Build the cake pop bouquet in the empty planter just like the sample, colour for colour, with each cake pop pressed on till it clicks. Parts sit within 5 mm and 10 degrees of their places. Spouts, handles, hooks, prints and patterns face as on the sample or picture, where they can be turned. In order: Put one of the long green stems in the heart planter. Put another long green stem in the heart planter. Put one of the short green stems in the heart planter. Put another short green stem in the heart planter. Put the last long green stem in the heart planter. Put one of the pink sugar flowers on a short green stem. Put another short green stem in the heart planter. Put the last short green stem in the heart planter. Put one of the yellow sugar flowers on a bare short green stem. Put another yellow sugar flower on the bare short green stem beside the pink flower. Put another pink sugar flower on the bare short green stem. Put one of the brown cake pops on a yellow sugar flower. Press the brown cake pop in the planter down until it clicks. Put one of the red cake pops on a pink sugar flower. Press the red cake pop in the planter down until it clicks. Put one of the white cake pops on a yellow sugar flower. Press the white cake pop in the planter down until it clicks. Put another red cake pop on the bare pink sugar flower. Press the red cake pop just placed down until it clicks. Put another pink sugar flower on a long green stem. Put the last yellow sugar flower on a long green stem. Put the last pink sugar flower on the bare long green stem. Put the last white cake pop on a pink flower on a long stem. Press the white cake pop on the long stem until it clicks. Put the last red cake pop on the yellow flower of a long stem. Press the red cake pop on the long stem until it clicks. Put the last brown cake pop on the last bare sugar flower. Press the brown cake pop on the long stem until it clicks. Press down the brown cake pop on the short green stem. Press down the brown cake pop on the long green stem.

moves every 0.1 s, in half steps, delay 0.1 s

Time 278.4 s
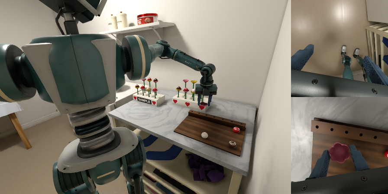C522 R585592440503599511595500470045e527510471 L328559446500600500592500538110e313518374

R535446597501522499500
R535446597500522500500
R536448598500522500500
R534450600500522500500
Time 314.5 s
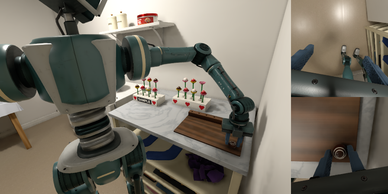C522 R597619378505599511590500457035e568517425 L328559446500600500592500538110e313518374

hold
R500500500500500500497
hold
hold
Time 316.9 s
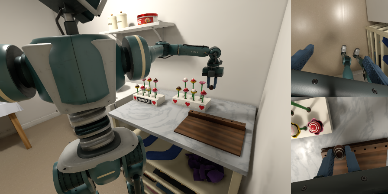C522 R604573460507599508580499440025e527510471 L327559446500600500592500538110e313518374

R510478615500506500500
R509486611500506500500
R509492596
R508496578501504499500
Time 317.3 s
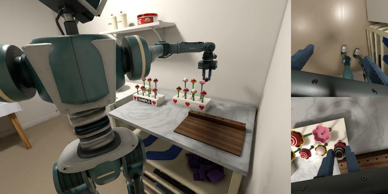C522 R606568485507599508577500437025e527511470 L327559446500600500592500538110e313518374

R507498554
R503500533
R502500514
R501500504
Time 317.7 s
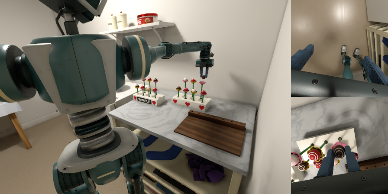C522 R607567498507599508576500435025e532512468 L328559446500600500592500538110e313518374

hold
hold
R500502497
R497504494
R494506494
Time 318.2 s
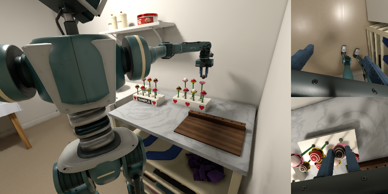C522 R607568499508599509576500435025e532512468 L327559446500600500592500538110e313518374

R493506493
R493506493e491492505
R494508494e493492504
R494508494501500501500e491498503
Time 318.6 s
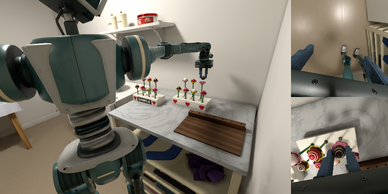C522 R606569497508599509576500435026e530512469 L327559446500600500592500538110e313518374

R497508494500500500507e494504503
R499508499500500500507e499506501
R499510499
R500512500500500500507
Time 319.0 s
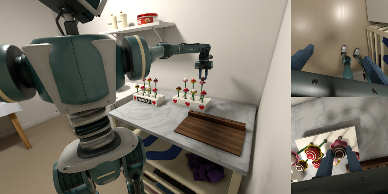C522 R605571496507599509576500435029e529512470 L327559446500600500592500538110e313518374

R500512500
R500510500
R500510500500500500507
R499512501
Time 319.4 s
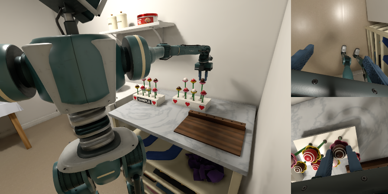C522 R605573496507599509576500435030e529513470 L328559446500600500592500538110e313518374

R500512500
R500512500
R500508500
R500500500
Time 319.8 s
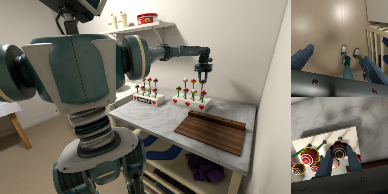C522 R605576496507599509576500435030e529515470 L327559446500600500592500538110e313518374

hold
hold
hold
hold
hold
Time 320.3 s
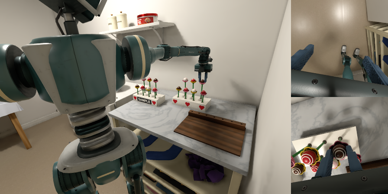C522 R605576496507599509576500435030e529515470 L327559446500600500592500538110e313518374

R500500500500500500510
R500500500500500500509
hold
hold
R500498500
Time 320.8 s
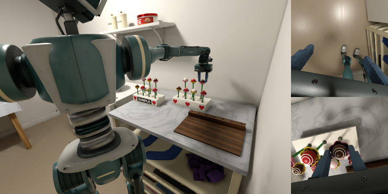C522 R605576496507599509576500435039e529515470 L327559446500600500592500538110e313518374

R500488500
R499480499
R497476497
R497478497501502499500
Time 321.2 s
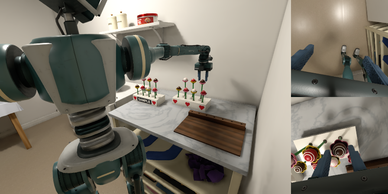C522 R604573496507599509576500435039e529513470 L328559446500600500592500538110e313518374

R499488499
R499496499500500500500
R500500500500500500474
R500502500500500500500
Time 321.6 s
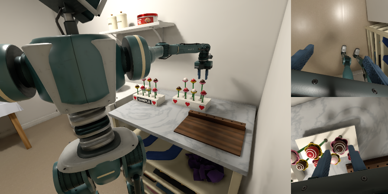C522 R604570496508599509576500435039e527512471 L327559446500600500592500538110e313518374

hold
R500500500
hold
hold
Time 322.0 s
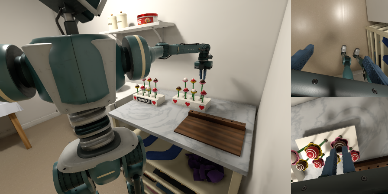C522 R604570496508599510576500435013e527512471 L328559446500600500592500538110e313518374

hold
R500504500
R501512501
R501518501
R501518501
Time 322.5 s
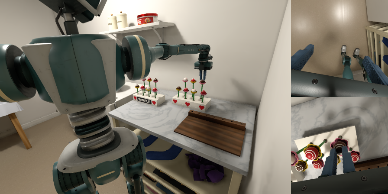C522 R604572496508599509576500435013e527513471 L327559446500600500592500538110e313518374

R500520503
hold
hold
R500512500
R500508500
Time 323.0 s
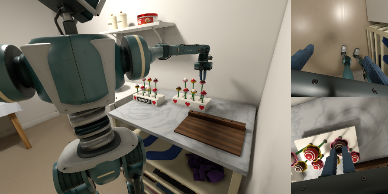C522 R604572496509599510576500435013e528513470 L327559446500600501592500538110e313518374

R504506502
R507506502
hold
R501506501
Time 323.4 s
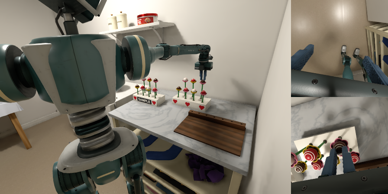C522 R605572496508599510576500435013e529513470 L327559446500600500592500538110e313518374

R494506503
R489506500
R487506501
R490506501
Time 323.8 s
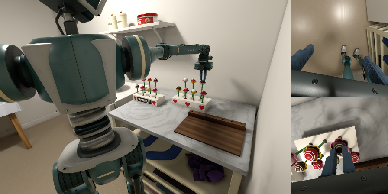C522 R604572496508599510576500435013e527513471 L327559446500600501592500538110e313518374

hold
hold
R499502501
R499500501
R501494501
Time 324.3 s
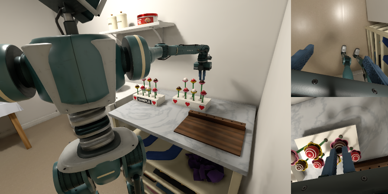C522 R603572496508599509576500435013e526513471 L327559446500600500592500538110e313518374

R500486500
R500480500
R496476501499500501540
R484468504497498503540
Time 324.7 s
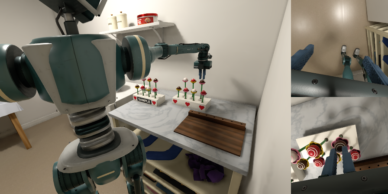C522 R603569496508599510576500435013e526512471 L328559446500600500592500538110e313518374

R470456509496494504540e481474507
R452452513494492506540e466470511
R439456517491492505540e461478515
R440462518490492507540e463482510
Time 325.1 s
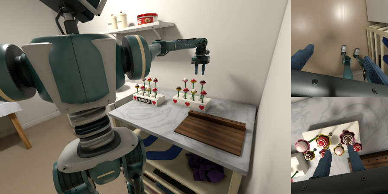C522 R597560498505600507578500438041e522507473 L328559446500600500592500538110e313518374

R449466516491492505540
R464476509494494506540
R477486505496496504540
R489494503499498501533
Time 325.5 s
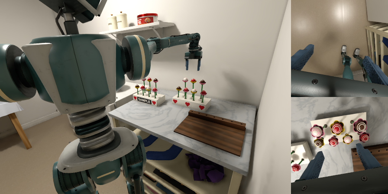C522 R585553501501600501581500442077e515504475 L327559446500600500592500538110e313518374

hold
hold
hold
R494510503500500500460
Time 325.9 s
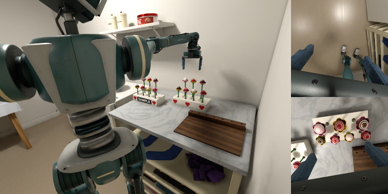C522 R584552501500600500582500443110e514503475 L327559446500600500592500538110e313518374

R486522508500500500460
R473540515500500500460
R459556520500500500460
R447574526500500500460
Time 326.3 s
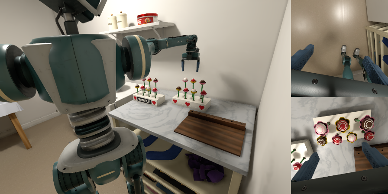C522 R581557503500600500582500443091e511506476 L328559446500600500592500538110e313518374

R441584528500500500460
R446578527499500501460e460536505
R454564522500498500460e467524503
R470544515500500500460
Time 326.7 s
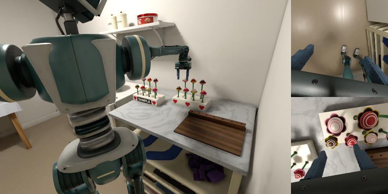C522 R569574509500600500582500443055e501515478 L327559446500600500592500538110e313518374

R481526509500500500467
R491516505
R497516500
R500516500
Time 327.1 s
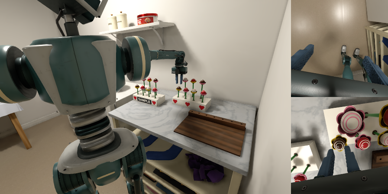C522 R564581511500600500582500443019e497518478 L327559446500600501592500538110e313518374

R500516500
R500516500
R501514499
R501512499
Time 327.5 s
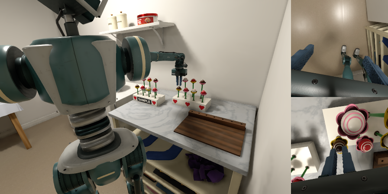C522 R564585511500600500582500443013e497520478 L327559446500600500592500538110e313518374

R500510500
R499508501
R500508500
R500508500
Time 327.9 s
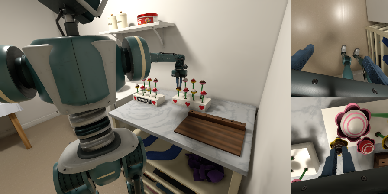C522 R564587511500600500582500443013e498521478 L327559446500600500592500538110e313518374

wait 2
R500506500
R500504500
R494504500
R489504500
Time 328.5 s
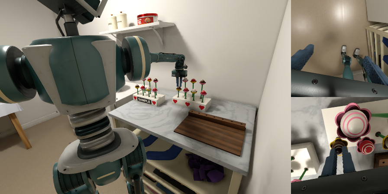C522 R564587511500600500582500443013e498521478 L327559446500600500592500538110e313518374

R489504500
R493504498
hold
hold
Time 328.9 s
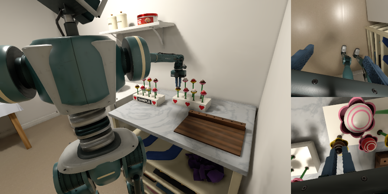C522 R562587511500600500582500443013e496521478 L327559446500600500592500538110e313518374

R499502501
R499498501
R499492501
R500486500
R499480499
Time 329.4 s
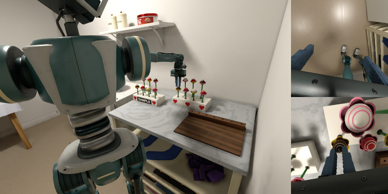C522 R562586511500600500582500443013e495521478 L328559446500600500592500538110e313518374

R501478499
R514470495
R534462487501500499500
R559460477506500497500e534474498
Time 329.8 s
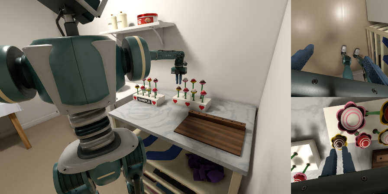C522 R564580510500600500582500443013e496518478 L327559446500600500592500538110e313518374

R580464471507500496500e555474497
R590464467506500494500
R591464465506500494500
R591466465507500496500
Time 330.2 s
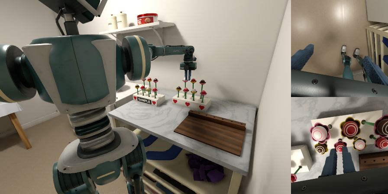C522 R582571503503600505582500443013e507513477 L328559446500600500592500538110e313518374

R588470468507500496500
R576480472504500496500
R560490476503500497500
R540496484503500497500
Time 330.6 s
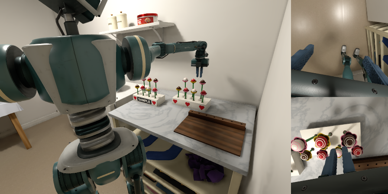C522 R599566497506599509582500443013e522511473 L328559446500600500592500538110e313518374

R524500491
R511510497
R504520499
R500524500
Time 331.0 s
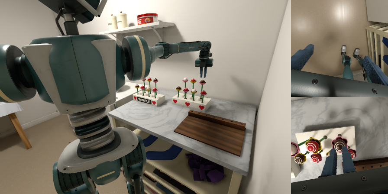C522 R604567495507599510582500443013e528511470 L327559446500600500592500538110e313518374

R500524500
R500518500
R500512500
R500508500
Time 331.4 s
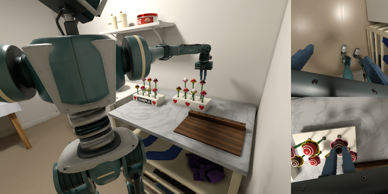C522 R604572495507599510582500443013e528514470 L328559446500600500592500538110e313518374

R500508500
hold
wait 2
R500506500
R500504500
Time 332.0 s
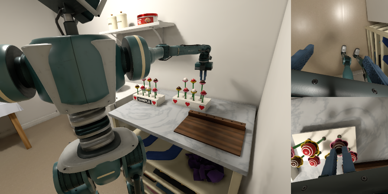C522 R604572495507599510582500443013e528514470 L327559446500600501592500538110e313518374

R500504500
R501504499
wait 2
R500504506
R498504513e500494500
R498504513
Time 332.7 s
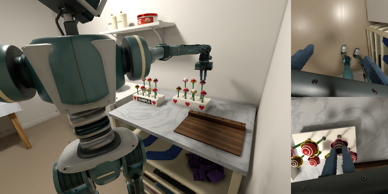C522 R604572495507599510582500443013e528514470 L327559446500600500592500538110e313518374

R500504508
hold
R500504503
R499502501
